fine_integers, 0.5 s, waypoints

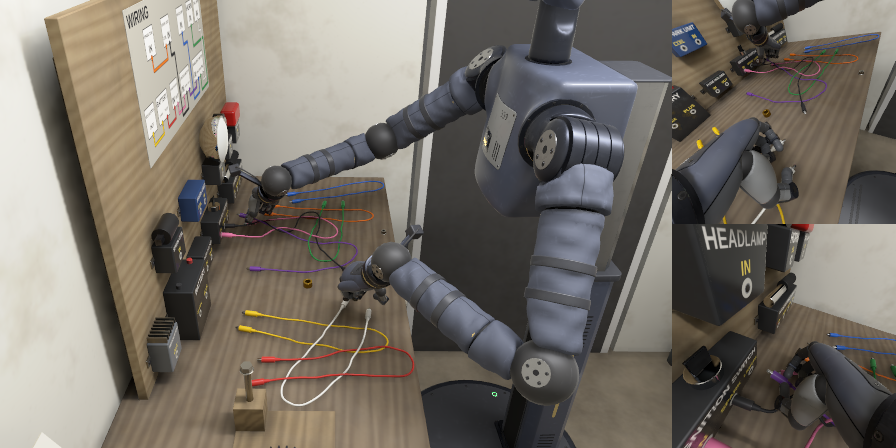R 661 -299 39, 42 -1 -91, -3 -100 0, 0, tips 17 39 105, 18 61 107, 6 44 63, -10 43 56, -22 42 51. L 359 51 48, -23 -25 -94, -74 67 1, 15, tips 17 -25 107, 17 -68 108, 6 -43 74, -10 -40 66, -21 -39 59. Base. Camera 466 983 781, -3 -86 -51, -100 3 1
66080,-29858,3891,30599,-405,6792,0,1747,3874,10510,1809,6096,10675,642,4445,6291,-1007,4329,5577,-2206,4216,5104,35900,5064,4784,11435,-25721,1940,1512,1735,-2540,10672,1707,-6792,10799,636,-4312,7398,-958,-4033,6559,-2100,-3940,5938,0,0,0

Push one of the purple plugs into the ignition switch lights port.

67638,-29715,2961,30575,910,6772,0,1867,4787,9979,1985,5268,10222,641,4447,6351,-1017,4354,5552,-2170,4220,5117,35905,5074,4781,11436,-25720,1940,1517,1785,-2516,10677,1673,-6853,10808,637,-4358,7325,-959,-4032,6562,-2078,-3943,5950,-9,0,-1
